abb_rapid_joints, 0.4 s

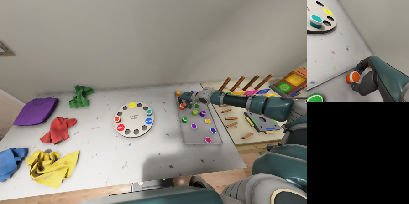R joints 80 66 -112 98 65 -24 17, 540 -273 49, 4 -4 -100, 87 49 1, 29, tips 15 24 124, 24 69 126, 6 68 125, -10 43 56, -22 42 51. Torso joints 739. Base. Camera 127 -13 653, 61 -6 -79, -11 -99 0
MoveAbsJ [80.1,66.3,-111.5,98.2,65.1,-23.9,16.7], vmax, fine, tool0;
g_MoveTo 29.4;
Set_thumb [15.4,23.8,124.3];
Set_index [24.2,68.7,125.5];
Set_middle [6.4,67.7,124.6];
Set_ring [-10.0,42.9,56.0];
Set_little [-21.7,41.8,50.6];
Set_torso [739.3];
Set_base [0.0,0.0,0.0];

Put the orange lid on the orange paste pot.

MoveAbsJ [80.2,66.1,-111.8,97.7,67.0,-23.7,15.3], vmax, fine, tool0;
g_MoveTo 31.9;
Set_thumb [15.4,22.8,124.3];
Set_index [24.2,70.6,125.6];
Set_middle [6.4,69.6,124.7];
Set_ring [-10.1,43.2,55.8];
Set_little [-21.3,41.8,50.6];
